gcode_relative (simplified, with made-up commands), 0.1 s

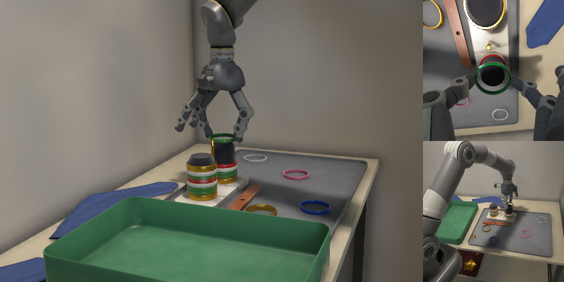R 716 -62 151, 1 0 -100, 100 8 1, 63, tips 0 -45 176, 30 111 167, 0 41 178, -30 110 168. Camera -20 888 433, 61 -75 -25, -78 -63 -2

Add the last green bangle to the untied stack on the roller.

G91 G1 X-0.1 Y-0.3 Z-2.1 A0.0 B0.0 C0.0 S48.5
